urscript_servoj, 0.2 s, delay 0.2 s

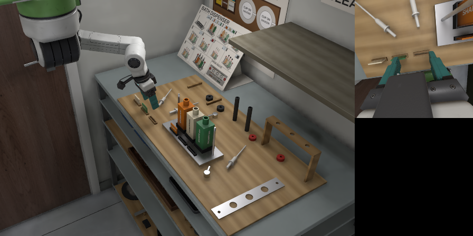R joints -90 72 109 115 -58 -69 -31, 686 167 97, 25 0 -97, 0 -100 0, 68. Torso joints 570. Base. Camera 154 -934 950, 41 68 -61, 86 -51 0
servoj([-1.5756, 1.2630, 1.8978, 2.0041, -1.0154, -1.2001, -0.5490])
rq_move(71)
set_torso([0.570])
set_base([0.000, 0.000, 0.0000])

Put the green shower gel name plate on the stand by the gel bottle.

servoj([-1.6636, 1.2907, 1.9288, 1.9188, -1.0715, -1.0986, -0.3852])
set_torso([0.569])
set_base([0.000, 0.000, -0.0001])
